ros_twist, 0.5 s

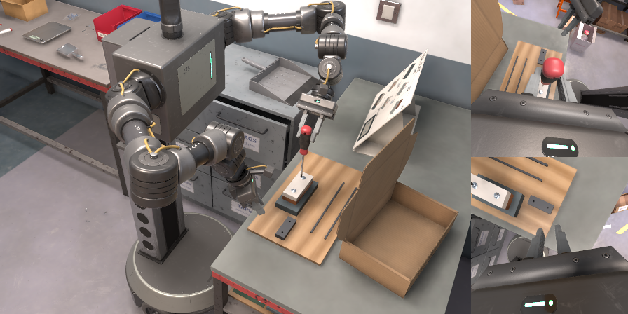R 462 -224 148, 36 22 -90, 53 -85 1, 22. L 503 7 259, -1 -72 -70, -100 2 0, 32. Base. Camera 813 -1037 1114, -35 66 -66, 88 47 0

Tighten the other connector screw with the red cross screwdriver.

right_twist: {linear: {x: 0.000, y: 0.000, z: 0.000}, angular: {x: 0.00, y: 0.00, z: 0.00}}
right_gripper: {position: 0.022}
left_twist: {linear: {x: -0.010, y: -0.060, z: -0.001}, angular: {x: 0.00, y: -0.01, z: 0.67}}
left_gripper: {position: 0.020}
cmd_vel: {linear: {x: 0.000, y: 0.000}, angular: {z: 0.000}}
